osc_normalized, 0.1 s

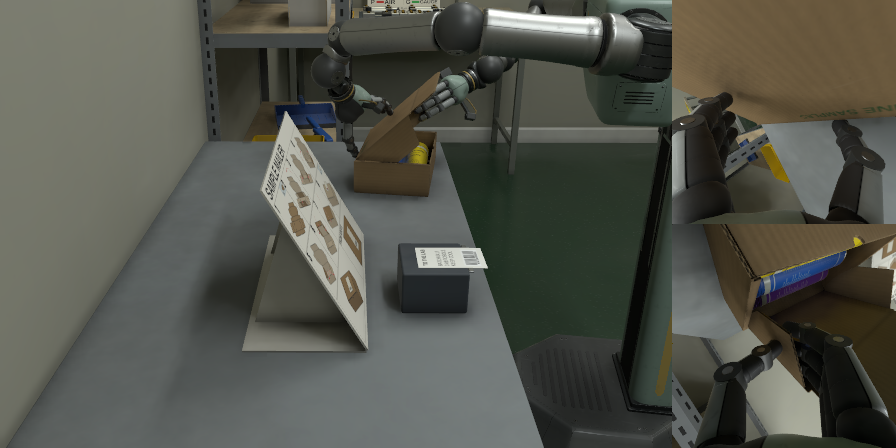R 522 -129 138, 74 57 -36, -41 80 44, 2, tips 0 -11 143, 23 7 145, 0 9 145, -23 11 147. L 633 6 120, -30 -61 -74, 41 61 -67, 115, tips 0 68 145, 23 -65 147, 0 -65 147, -23 -65 147. Base. Camera 391 1701 624, 17 -90 -40, -98 -18 -1

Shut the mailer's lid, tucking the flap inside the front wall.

[0.000, 0.000, 0.000, 0.000, 0.000, 0.000, 1.00, 0.000, 0.000, 0.000, 0.000, 0.000, 0.000, 0.000, 0.000, 0.000, 0.000, 0.000, 0.000, -0.007, 0.004, -0.005, 0.000, 0.000, 0.000, -0.82, 0.000, 0.000, 0.000, 0.000, 0.000, 0.000, 0.000, 0.000, 0.000, 0.000, 0.000, 0.000, 0.000, 0.000, 0.000]
